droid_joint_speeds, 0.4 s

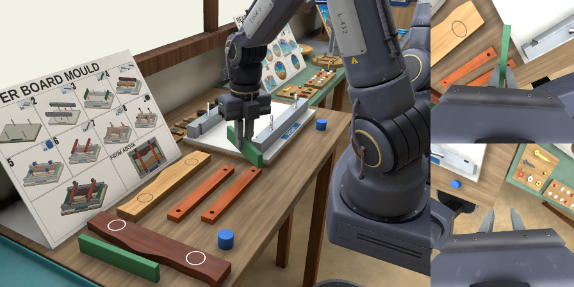R joints 26 0 -2 104 -19 67 -50, 331 -423 193, 0 0 -100, 48 -88 0, 36. L joints -32 27 -16 117 -17 45 -7, 379 116 84, -1 0 -100, -61 -79 1, 11. Torso joints 449. Base. Camera 5 892 515, 45 -77 -45, -86 -50 0

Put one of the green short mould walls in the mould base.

[0.00, 0.00, 0.00, 0.00, 0.00, 0.00, 0.00, 0.68, -0.25, 0.45, -0.14, -0.78, 0.35, 0.37, 1.06, 1.00, 0.000, 0.000, 0.000, 0.000]
